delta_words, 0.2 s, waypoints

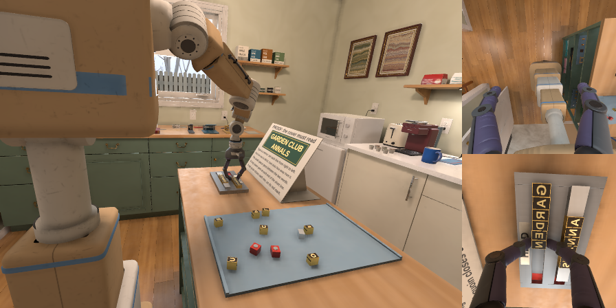R 35 384 944, 1 100 0, -96 1 -28, 21, tips 0 -19 146, 0 18 146. L -571 15 808, 0 100 0, 96 0 28, 126, tips 0 75 146, 0 -74 147. Base. Camera 416, 2 27 96, 100 -6 0

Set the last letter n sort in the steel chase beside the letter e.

R up 12 near 1 tipaway 0 open 8t500495500i500505500 L right 0 tipaway 0
